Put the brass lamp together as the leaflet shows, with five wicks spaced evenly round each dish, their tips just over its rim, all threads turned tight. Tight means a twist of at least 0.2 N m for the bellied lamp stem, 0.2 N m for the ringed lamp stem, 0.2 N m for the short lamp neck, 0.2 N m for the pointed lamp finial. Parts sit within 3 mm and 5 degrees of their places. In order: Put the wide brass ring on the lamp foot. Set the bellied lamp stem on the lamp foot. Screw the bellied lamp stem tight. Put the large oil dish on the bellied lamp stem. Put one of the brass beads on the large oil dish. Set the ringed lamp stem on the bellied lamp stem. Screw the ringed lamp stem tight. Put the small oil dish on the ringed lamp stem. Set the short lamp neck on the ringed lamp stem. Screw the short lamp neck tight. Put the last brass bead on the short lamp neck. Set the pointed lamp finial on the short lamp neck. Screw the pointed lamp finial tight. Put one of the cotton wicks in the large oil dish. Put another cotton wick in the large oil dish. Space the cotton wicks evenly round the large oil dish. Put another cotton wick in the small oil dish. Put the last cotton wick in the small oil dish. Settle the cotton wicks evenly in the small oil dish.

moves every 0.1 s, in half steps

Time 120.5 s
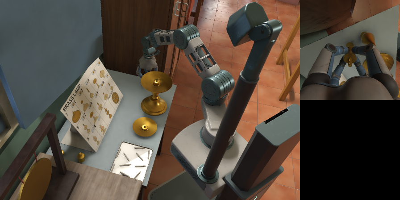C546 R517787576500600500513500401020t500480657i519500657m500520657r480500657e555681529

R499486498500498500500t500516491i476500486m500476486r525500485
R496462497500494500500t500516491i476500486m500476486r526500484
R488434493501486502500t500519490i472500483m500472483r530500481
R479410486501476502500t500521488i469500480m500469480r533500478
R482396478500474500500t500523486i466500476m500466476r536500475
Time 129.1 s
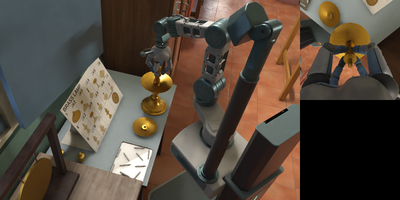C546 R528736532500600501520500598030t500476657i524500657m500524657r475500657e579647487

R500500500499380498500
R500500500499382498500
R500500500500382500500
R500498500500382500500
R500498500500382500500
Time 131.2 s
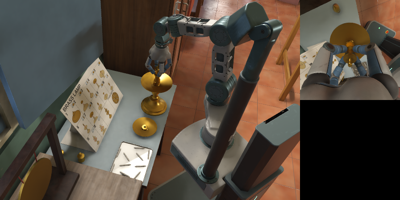C546 R528736532500600500519500402030t500475658i525500658m500525658r475500657e585649493

R500500500500506500500
R500500500500522500500t500505500i494500500m500494500r505500500
R500500500500540500500t500500499i499500500m500494500r506500500
R500500500500570500500i499500499m500499500r503500500e504502503
R500500500500598500500t500507497i488500495m500490495r509500496
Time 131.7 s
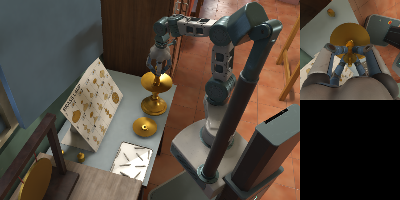C546 R528736532500600500488500401022t500478657i522500659m500520659r480500659e585649493

R500500500500610500500t500514494i479500489m500482490r517500490
R500500500500612500500t500518492i473500485m500475485r524500485
R500498500500610500500m500476486
R500498500501610502500t500516492
R500498500501612502500
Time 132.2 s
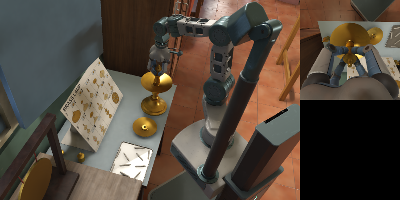C546 R528737533500600500409500459019t500481657i519500658m500518658r481500657e584648492

R500498500500612500500
R500498500500612500500
R500498500500612500500
R500498500501610502500
R499498498501610502500
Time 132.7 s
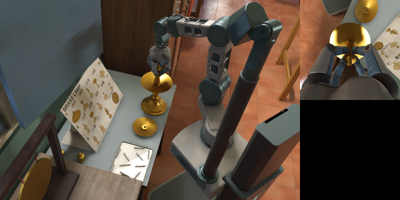C546 R528737533500600500418500558019t500481657i519500658m500518658r481500657e582648490

R499498498500612500500
R499498498500612500500
R499498498500612500500e497500495
R499498498501610502500
R499498498501610502500
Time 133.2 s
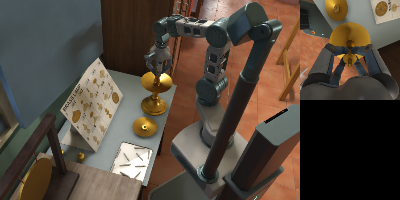C546 R529737533500600500508500600019t500481657i519500658m500519658r481500657e580648488

R499498498500612500500
R499498498500612500500
R499498498500610500500
R499498498500610500500
R499498498500612500500
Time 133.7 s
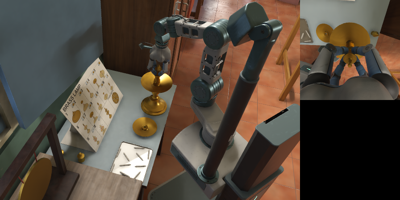C546 R529737533500600500590500544019t500481657i519500658m500519658r481500657e577648485

R499498498500612500500
R499498498500606500500e488500490
R497498499500588500500
R497498499500564500500
R497498499500534500500
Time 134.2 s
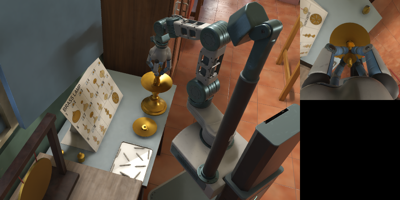C546 R529737533500600500591500460019t500481657i519500658m500519658r481500657e574647481

hold
hold
Rt500511495i481499490m500482490r518499490
R497498499500492500500t500504498i493500497m500494497r506500497
R498498501500472500500t500499500i501500500m500501500r499500500
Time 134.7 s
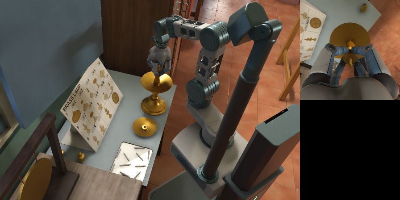C546 R529737532500600500590500456020t500480657i520500658m500519658r481500657e574647481

R500498500500450500500t500497500i503500500m500503500r497500500
R500498500500422500500t500497500i503500500m500503500r497500500
R500500500500400500500
R500500500500390500500
R500500500500388500500i502500500m500501500r499500500
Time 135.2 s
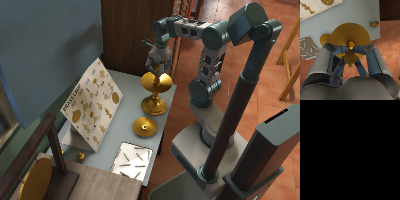C546 R528737532500600500596500529027t500477657i523500658m500523658r477500658e576647484

R500500500500388500500i501500499
R500500500500388500500e516500519
R500500500500388500500r499500500
R503500501500388500500t500499500
R500500500500390500500
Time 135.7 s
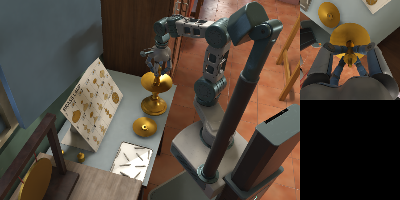C546 R528737532500600500522500597028t500477657i524500657m500524658r476500658e580647487

R500500500500390500500
R500500500499388498500
R500500500500388500500
R500500500500388500500
R500500500500388500500
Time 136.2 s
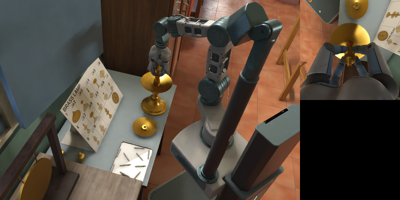C546 R528737532500600500427500569029t500476657i524500657m500524658r476500658e582648490

R500500500500390500500
R500500500500390500500
R500500500500388500500
R500500500502388499500
R500498500502388499500
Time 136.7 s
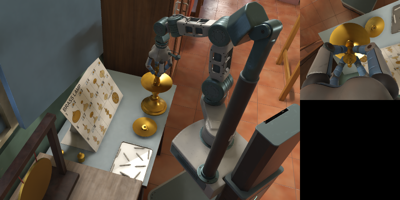C546 R528737532500600500404500472029t500476657i524500657m500524658r476500658e584648492

R500498500500388500500
R500500500500390500500
R500502500500390500500
R500500500500388500500
R500500500500392500500
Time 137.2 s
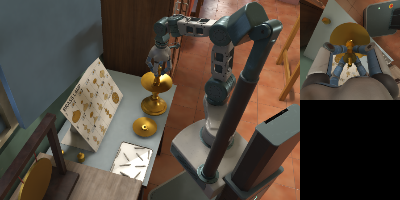C546 R528737532500600500475500403029t500476657i524500657m500524658r476500658e584649493

R502500499502412499500
R500500500502436499500
R500498500500466500500
hold
hold
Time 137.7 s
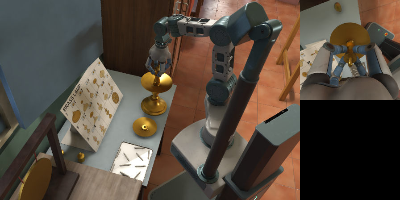C546 R528737532500600500525500403029t500476657i524500657m500524658r476500658e585649493

R500500500500500500500
hold
hold
R500500500500502500500t500504500i496500500m500494499r506500499
R500500500500506500500r506500499
R500500500500522500500t500504500i496500500m500494499r505500500
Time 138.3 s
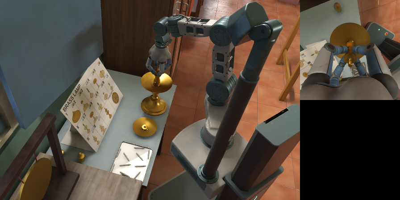C546 R528737532500600500523500403023t500479657i522500657m500520658r480500657e585649493

R500500500500540500500t500499500i499500500m500499500r501500500
R500500500500570500500t500505497i491500495m500490495r509500495
R500500500500598500500t500512494i482500490m500482490r518500490e503502501
R500500500500610500500t500515492i477500487m500476486r523500487
R500498500500612500500m500478487
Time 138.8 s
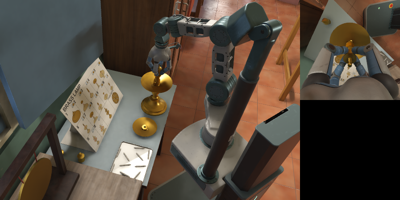C546 R528737532500600500455500411019t500480656i520500656m500518657r481500657e585649493

R500498500500614500500
R500498500500614500500
R502498499500612500500
R502498499500612500500
R502498499500612500500
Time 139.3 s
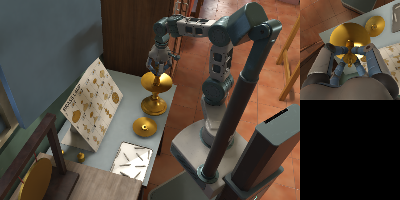C546 R528737533500600500400500495019t500480656i519500656m500518657r482500657e583648492

R501498497500612500500
R501498497500612500500
R501498497500612500500
R499498498500612500500
R499498498500612500500
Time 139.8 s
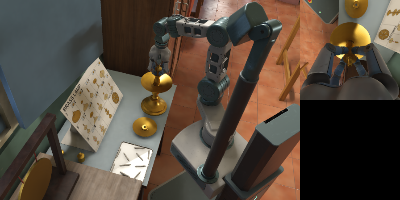C546 R528737533500600501446500584019t500480656i519500656m500518657r482500657e581648489

R499498498501612502500e497498495
R499498498501612502500
R499498498499612503500
R499498498498612501500
R499498498500612500500
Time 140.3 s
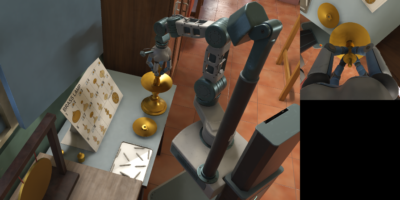C546 R529737533500600500546500589019t500480656i519500656m500518657r482500657e579647487

R499498498500614500500
R497498499500614500500
R497498499500612500500
R497498499502612499500
R497498499502608499500e491500487
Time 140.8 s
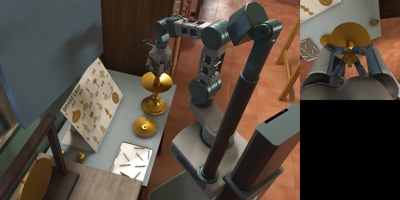C546 R529737532500600500600500505019t500480656i519500656m500518657r482500657e575647483

R497498499501588502500
R498498501501564502500
R498498501500534500500
R498498501500512500500
hold
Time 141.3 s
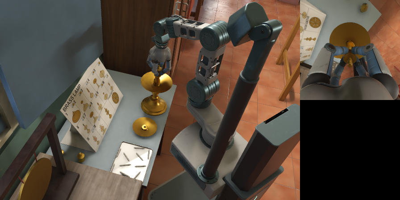C546 R529737532500600500590500456019t500480656i519500656m500518657r482500657e574647482

hold
R498498501502496499500t500510496i484500492m500483491r517500491
R498498501500492500500t500503498i494500497m500494497r506500497
R498498501500474500500t500499500i501500500m500501500r499500500
R498498501500448500500t500497500i503500500m500503500r497500500
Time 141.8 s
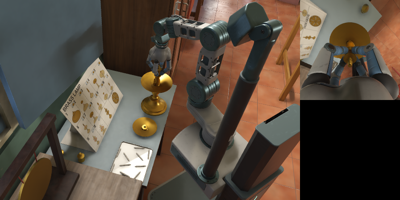C546 R529737532500600500593500463021t500479656i521500657m500520657r480500657e574647482

R498500501500420500500t500497500r497500500
R500500500500398500500t500498500
R500500500500388500500t500500499
R502500499500388500500t500501500m500500499
R500500500500388500500
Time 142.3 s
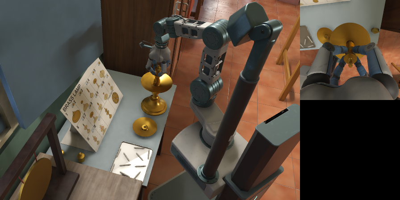C546 R528737532500600500586500550026t500477656i523500657m500522657r478500657e577647485

R500500500500388500500
R500500500500386500500
R500500500500386500500e516502519
R500500500499388498500
R503500501499388498500
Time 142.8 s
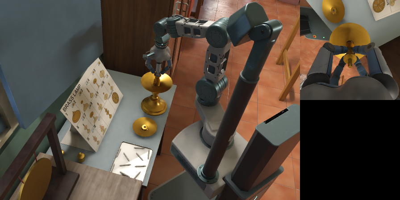C546 R528737532500600501499499600026t500478656i523500657m500522656r477500657e581648489

R500500500498386501500t500499500i501500500m500502501r498500500
R500500500498386501500t500498501i502500500m500503501
R501500502500388500500t500497501i502500501r498500501
R500500500500388500500i502500501
R500498500500388500500r499500500
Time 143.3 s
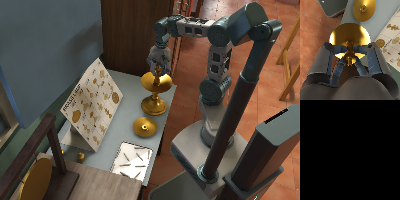C546 R528737532500600500412500548031t500475657i525500657m500525657r475500658e583648491

R500500500500388500500r499500500
R500500500500386500500
R500500500502386499500
R500500500502388499500
R500500500500388500500
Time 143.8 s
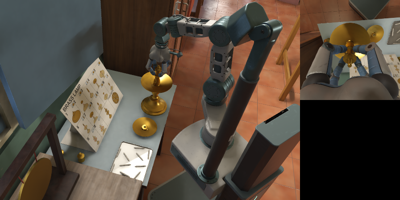C546 R529737533500600501415500448031t500475657i525500657m500525657r474500658e584649492

R500500500500386500500m500501500
R500500500500388500500
R499500498500388500500
R500500500500390500500
R500498500500410500500
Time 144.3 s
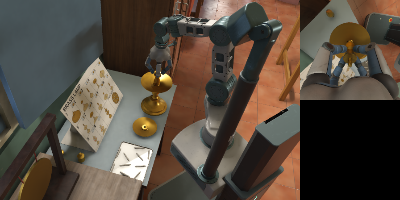C546 R528737532500600500502500400032t500475657i525500657m500526657r474500658e585649494

R500498500502436499500
R500500500502466499500
R500500500500488500500
hold
hold
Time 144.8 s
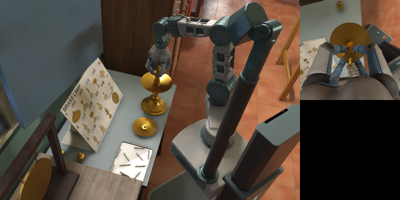C546 R528737532500600500533500405032t500475657i525500657m500526657r474500658e585649494

R500500500500502500500t500504500i495500500m500496500r505500500
R500500500500506500500
R500500500500522500500t500504500i495500500m500496500r505500500
R500500500500542500500t500504500i495500500m500496500r505500500
R500500500500572500500t500504500i500500499m500496500r505500500
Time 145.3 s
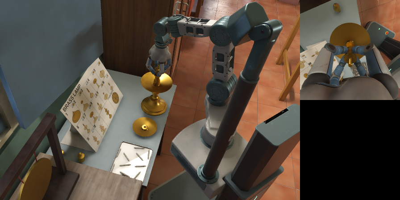C546 R528737533500600500517500401023t500479657i521500658m500522657r480500658e585649493

R502500499500600500500t500499500i500500499m500495500r501500499
R502500499500612500500t500503498i492500497m500495498r506500497
R500502500500614500500t500510495i483500493m500487493r515500492e500500500
R500500500500614500500t500516492i476500488m500480488r524500487
R500500500500614500500t500516492i476500487m500479488r525500486
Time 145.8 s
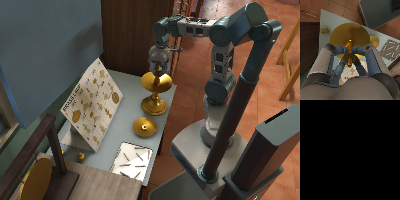C546 R528737532500600500426500432019t500480657i519500657m500519657r481500658e584649493

R500500500500614500500m500479488
R500500500500614500500
R500500500500614500500
R500500500500614500500
R500500500501614502500
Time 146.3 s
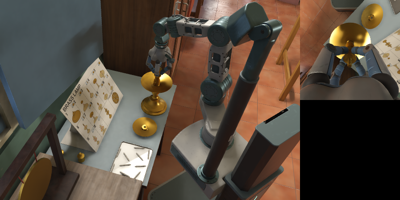C546 R528737533500600500405500532019t500480657i519500657m500518657r481500657e582648491

R502500499501614502500
R499500498500614500500
R499500498498614501500e496498497
R499500498500614500500
R499500498500614500500
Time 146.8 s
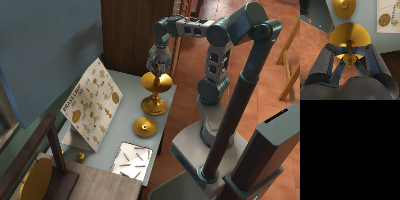C546 R529737533500600500481500598019t500481657i519500657m500518657r481500657e581648489

R499500498500614500500
R499500498501614502500i477499488m499479488r525499486
R499500498501614502500
R499500498500614500500i477499488m499479488r525499486
R499500498500614500500i477499487m499479487r525499485
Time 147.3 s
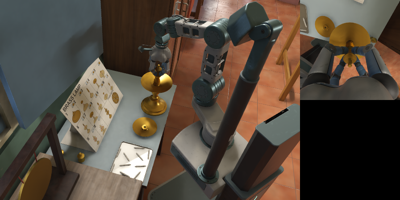C546 R529737533500600500577500564019t500481657i519500657m500518657r481500657e578647486

R499500498500614500500i477499487m499479487r525499485e490500489
R499500498500614500500i477499488m499479488r525499486
R499500498500610500500i477498488m499479488r525498486
R497500499500590500500i477498488m499479488r525498486
R497500499500564500500i477498488m499479488r525498486
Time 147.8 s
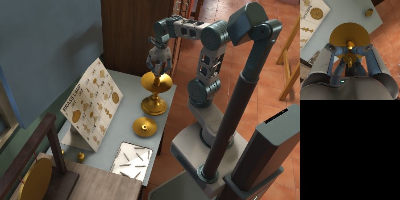C546 R529737533500600500596500470019t500481657i519500657m500518657r481500657e574647482

R497500499500534500500i477498488m499479488r525498486
R497500499500512500500i477498488m499479488r525498486
Ri477498488m499479488r525498486
Ri477498488m499479488r525498486
Rt500512494i482498491m499484491r519498490
R498500501500496500500t500504498i494499497m500494497r507499497
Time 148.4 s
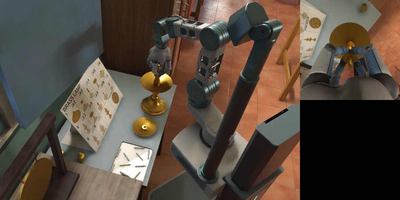C546 R529737532500600500589500455019t500481657i519500657m500519657r481500657e574647482

R498500501500490500500t500499500i501500500m500501500r499500500
R498500501500472500500t500497500i503500500m500503500r497500500
R500500500500448500500t500497500i503500500r497500500
R500500500500420500500
R500500500500398500500t500499500
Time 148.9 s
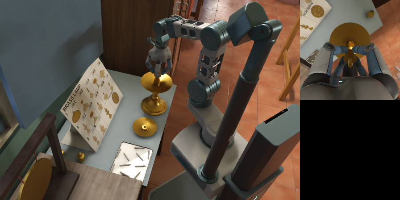C546 R528737532500600500600500492026t500477657i523500658m500522657r478500658e575647483

R500500500500386500500i501500500m500501500r498500500e520500519
R500500500500384500500
R501500502500384500500
R500500500500384500500i501500500
R500500500500386500500
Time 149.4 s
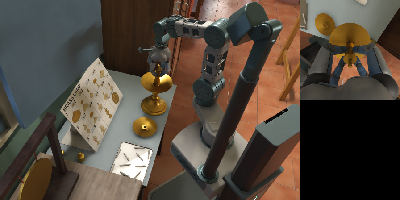C546 R528737532500600501555499583027t500477657i524500658m500523657r476500658e579647487

R502498499500386500500t500499501m500501501
R500500500499384498500
R500500500499384498500
R500500500500384500500
R500500500500384500500
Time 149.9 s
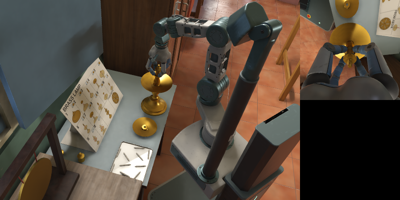C546 R528737532500600501453499588029t500476658i524500658m500524658r476500658e582648489

R500500500500384500500
R500500500499386498500
R500500500500386500500
R500500500500384500500
R500500500500384500500
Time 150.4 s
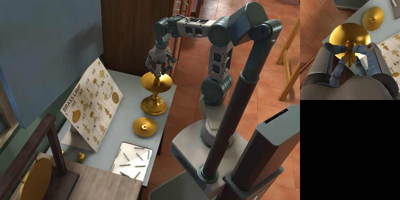C546 R528737532500600500400500500029t500476658i524500658m500524658r476500658e583648491

R500500500500384500500
R500500500500386500500
R500500500502386499500
R500500500502384499500
R500498500500384500500
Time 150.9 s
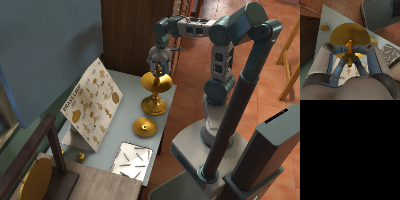C546 R528737532500600501452500412029t500476658i524500658m500524658r476500658e584649493

R500498500500384500500
R500500500500388500500
R500500500500408500500
R500500500500434500500
R500500500500466500500
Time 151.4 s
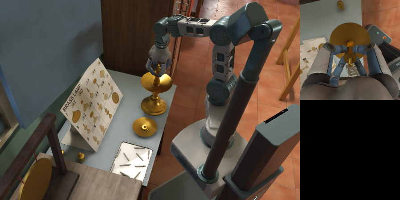C546 R528737532500600500539500408029t500476658i524500658m500524658r476500658e585649494

hold
R500500500500498500500
hold
hold
R500500500500502500500t500506500i494500500m500494500r506500500
